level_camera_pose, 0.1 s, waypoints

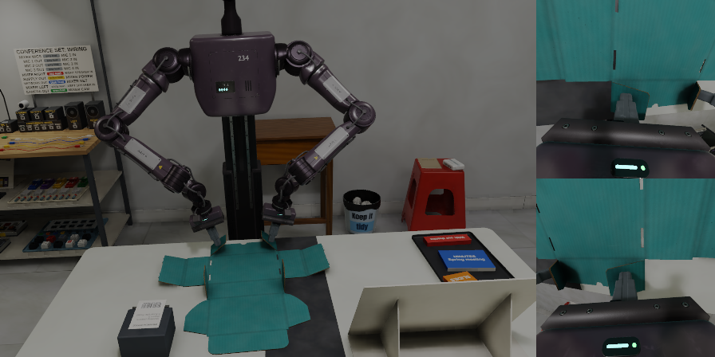R -213 799 1374, 29 96 2, -95 29 -7, 0. L -23 801 1388, -29 96 -2, -95 -29 -7, 0. Base. Camera 846, -2 38 92, 100 4 0
R447700594529596502405529493000 L494700597471596498405471493000 B500500500

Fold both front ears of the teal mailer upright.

R451706594533594502406533493000 L490707597466594498406466493000 B500501500
